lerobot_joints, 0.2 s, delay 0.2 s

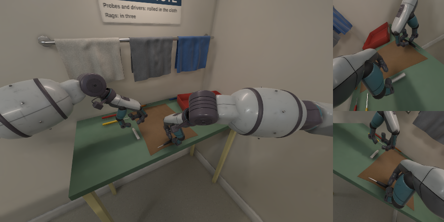R joints 114 63 -80 134 53 -73 61, 638 -169 24, 0 0 -100, 97 23 0, 0, tips 24 43 133, 27 69 136, 9 55 80. L joints 118 37 -78 98 95 -62 -18, 756 -11 55, 1 0 -100, -23 97 -1, 12, tips 24 -35 133, 26 -81 135, 8 -54 93. Torso joints 268. Base. Head -17 33. Camera 266 -26 437, 80 -25 -54, -29 -96 0
{"right_j1.pos": 113.7, "right_j2.pos": 62.7, "right_j3.pos": -79.7, "right_j4.pos": 133.6, "right_j5.pos": 53.1, "right_j6.pos": -73.3, "right_j7.pos": 60.7, "right_grip.pos": 0, "right_thumb_x.pos": 24.3, "right_thumb_y.pos": 43.0, "right_thumb_z.pos": 133.3, "right_index_x.pos": 27.2, "right_index_y.pos": 69.2, "right_index_z.pos": 136.0, "right_middle_x.pos": 8.8, "right_middle_y.pos": 55.1, "right_middle_z.pos": 80.5, "left_j1.pos": 117.7, "left_j2.pos": 36.8, "left_j3.pos": -77.6, "left_j4.pos": 98.4, "left_j5.pos": 94.6, "left_j6.pos": -62.1, "left_j7.pos": -18.3, "left_grip.pos": 10, "left_thumb_x.pos": 24.2, "left_thumb_y.pos": -35.4, "left_thumb_z.pos": 133.1, "left_index_x.pos": 26.3, "left_index_y.pos": -81.5, "left_index_z.pos": 134.8, "left_middle_x.pos": 8.3, "left_middle_y.pos": -54.3, "left_middle_z.pos": 93.0, "t1.pos": 267.9, "forward.pos": 0.0, "left.pos": 0.0, "turn_left.pos": 0.0, "pan.pos": -17.0, "tilt.pos": 33.0}

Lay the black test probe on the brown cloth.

{"right_j1.pos": 115.4, "right_j2.pos": 60.4, "right_j3.pos": -80.1, "right_j4.pos": 128.0, "right_j5.pos": 54.7, "right_j6.pos": -72.4, "right_j7.pos": 58.5, "right_grip.pos": 0, "right_thumb_x.pos": 25.3, "right_thumb_y.pos": 47.1, "right_thumb_z.pos": 131.6, "right_index_x.pos": 28.2, "right_index_y.pos": 65.7, "right_index_z.pos": 133.5, "right_middle_x.pos": 8.8, "right_middle_y.pos": 55.2, "right_middle_z.pos": 80.4, "left_j1.pos": 117.6, "left_j2.pos": 36.8, "left_j3.pos": -77.6, "left_j4.pos": 98.4, "left_j5.pos": 94.6, "left_j6.pos": -62.0, "left_j7.pos": -18.3, "left_grip.pos": 10, "left_thumb_x.pos": 24.5, "left_thumb_y.pos": -35.6, "left_thumb_z.pos": 132.8, "left_index_x.pos": 25.8, "left_index_y.pos": -82.1, "left_index_z.pos": 135.2, "left_middle_x.pos": 8.1, "left_middle_y.pos": -54.3, "left_middle_z.pos": 93.2, "t1.pos": 268.5, "forward.pos": 0.0, "left.pos": -0.2, "turn_left.pos": 0.0, "pan.pos": -17.0, "tilt.pos": 33.0}
